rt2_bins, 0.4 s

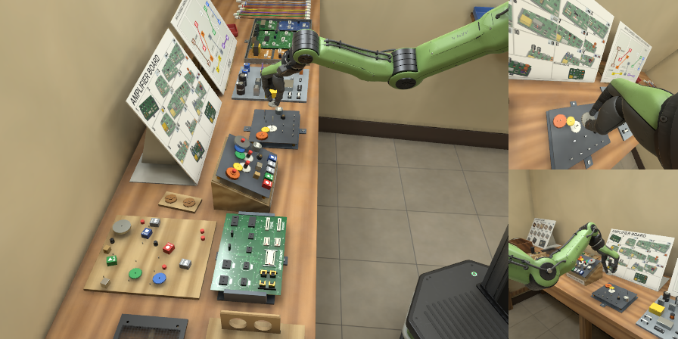R 574 -515 135, 0 1 -100, 38 -92 -1, 4, tips 15 33 125, 16 60 126, 6 44 65, -10 42 57. Base. Camera 1000 631 894, -23 -73 -64, -95 32 -2

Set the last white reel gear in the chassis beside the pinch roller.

0 116 92 98 127 127 107 255 128 130 127 129 125 127 128 129 127 128 128 127 128 128 128
